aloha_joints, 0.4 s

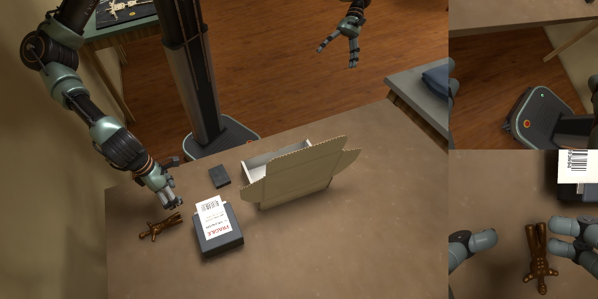R joints -18 61 91 71 -58 20, 409 -507 97, 26 15 -96, 90 -41 18, 44, tips 0 -32 131, 12 29 130, -12 29 130. L joints 2 36 82 90 -81 31, 461 286 139, 18 -78 -59, -78 -48 41, 126, tips 0 75 145, 12 -74 147, -12 -74 147. Torso joints 817. Base. Camera 786 -584 763, -46 35 -81, 71 69 -10
[0.034, 0.631, 1.429, 1.572, -1.412, 0.545, 1.00, 0.000, 0.075, 0.145, 0.012, -0.074, 0.147, -0.012, -0.074, 0.147, -0.314, 1.070, 1.584, 1.239, -1.005, 0.342, 0.35, 0.000, -0.032, 0.131, 0.012, 0.029, 0.130, -0.012, 0.029, 0.130, 0.817, 0.000, 0.000, 0.000]

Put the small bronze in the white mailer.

[0.034, 0.630, 1.428, 1.572, -1.412, 0.544, 1.00, 0.000, 0.075, 0.145, 0.012, -0.074, 0.147, -0.012, -0.074, 0.147, 0.029, 0.857, 1.233, 0.940, -1.303, 0.096, 0.33, 0.000, -0.031, 0.130, 0.012, 0.030, 0.131, -0.012, 0.030, 0.131, 0.817, 0.000, 0.000, 0.000]
